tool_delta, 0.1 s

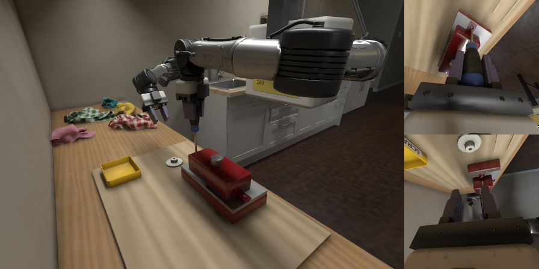R -168 253 752, 38 74 -55, 82 0 57, 34. L -31 192 605, 0 100 0, 58 0 82, 29. Base. Camera 427, -1 40 92, 100 3 0

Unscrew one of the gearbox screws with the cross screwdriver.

R500500500 L500500506500500507471
